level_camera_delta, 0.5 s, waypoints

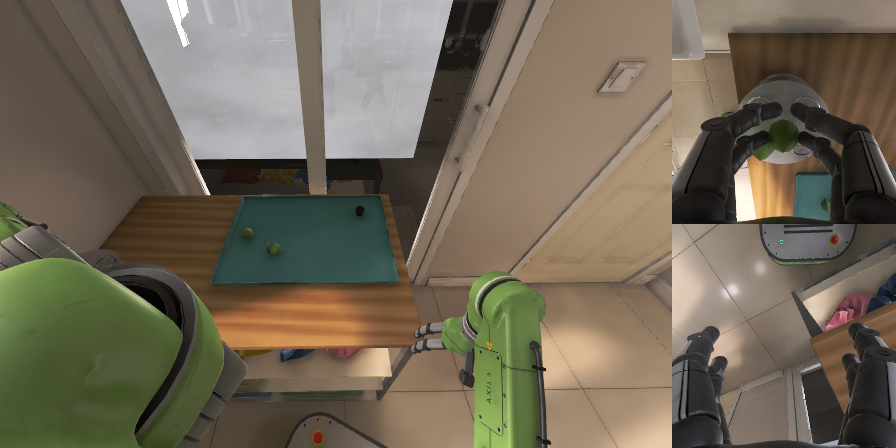R 254 600 174, 0 100 0, -91 0 42, 126, tips 18 -74 147, 18 74 147, -18 74 147, -18 -74 147. L -680 445 332, -4 100 1, 1 -1 100, 7, tips 18 13 143, 18 -10 142, -18 -23 146, -18 23 146. Base. Head 25 46. Camera 660, 0 72 70, 100 0 0

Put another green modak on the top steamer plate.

R501499501500500500500 L494528462499500500500t500500500i500500500m500515495r500485495 B500500500 E499500
